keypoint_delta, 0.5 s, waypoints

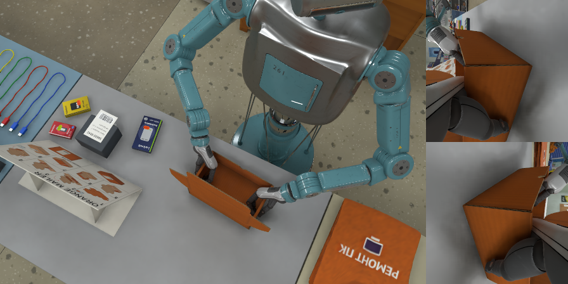R -70 1301 406, -49 72 -49, 79 14 -59, 5, tips 17 46 124, 22 65 124, 3 66 124. L 147 1303 274, -29 76 -59, 87 -5 -49, 7, tips 15 -44 124, 21 -65 124, 4 -66 124. Base. Camera 2170, -1 92 38, 100 1 0

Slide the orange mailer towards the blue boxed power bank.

R488501485502501501494499505t502515494i499496499m500498499 L483501480487500505499499500t501484494i500503499m500501500
